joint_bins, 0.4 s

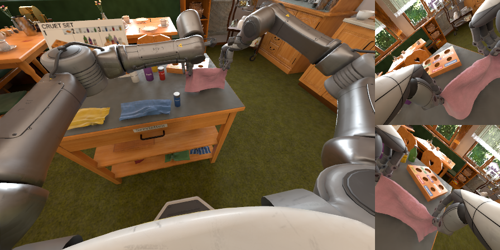R joints 67 66 -47 82 -107 70 -158, 726 -311 923, 0 0 -100, 99 13 0, 0, tips 19 49 131, 25 63 134, 3 49 134, -11 51 131. L joints 92 19 -73 83 55 -84 81, 721 -125 923, 0 0 -100, -100 4 0, 0, tips 17 -41 135, 24 -53 135, 8 -53 136, -11 -52 131. Torso joints 562. Base. Camera 131 -15 1254, 61 -10 -79, -17 -99 0

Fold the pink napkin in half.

115 139 128 152 125 121 142 0 128 128 128 128 128 128 128 128 128 128 128 128 119 133 125 153 120 121 145 0 128 128 127 128 128 128 128 128 128 128 128 128 128 128 128 128
